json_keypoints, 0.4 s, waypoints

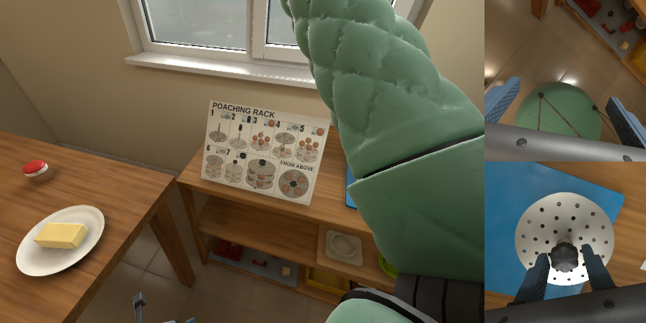R 414 -687 951, 0 0 -100, 22 98 0, 42. L 332 94 692, 28 -25 -93, -26 -95 18, 110. Base. Camera 133 -36 1437, 68 -29 -68, -39 -92 0
{"right": {"points": [414.3, -686.9, 1070.8, 407.4, -717.0, 950.7, 421.0, -656.4, 950.8]}, "left": {"points": [299.3, 124.5, 803.2, 315.6, 32.7, 703.6, 349.1, 156.1, 680.1]}, "base": [0.0, 0.0, 0.000]}

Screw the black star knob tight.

{"right": {"points": [414.0, -687.0, 1071.2, 434.1, -710.4, 951.1, 394.1, -662.8, 951.3]}, "left": {"points": [299.2, 124.8, 803.2, 315.5, 33.0, 703.6, 349.1, 156.4, 680.2]}}
